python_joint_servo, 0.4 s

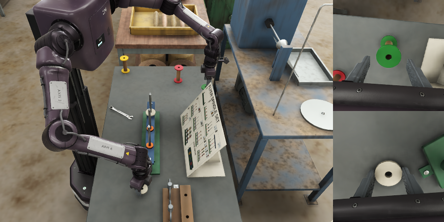R joints 33 53 -70 78 -54 -23 111, 395 -334 12, 0 0 -100, 17 99 0, 50. L joints 72 39 -96 57 -68 -3 -54, 561 324 141, -1 0 -100, 29 -96 -1, 69. Torso joints 872. Base. Camera 642 -888 1124, -17 68 -72, 96 27 2
right.servo_j([0.576, 0.933, -1.226, 1.365, -0.936, -0.410, 1.936])
right.gripper.move(0.050)
left.servo_j([1.255, 0.674, -1.672, 0.998, -1.189, -0.052, -0.950])
left.gripper.move(0.069)
torso.move(0.872)
base.move(0.000, 0.000, 0.000)

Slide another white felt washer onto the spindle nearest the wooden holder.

right.servo_j([0.576, 0.931, -1.228, 1.362, -0.937, -0.412, 1.936])
right.gripper.move(0.049)
